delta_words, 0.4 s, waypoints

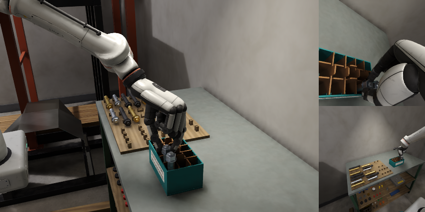R 10 425 708, 0 97 -23, 98 -4 -20, 8, tips 22 46 176, 22 85 178, 9 64 89, -15 61 79, -32 59 72. Base. Camera 553, -1 40 92, 100 3 0

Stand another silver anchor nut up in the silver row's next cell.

R left 1 down 6 tipaway 0 close 8t500504499i501496499m500499500r500500500l501500500 B500499500
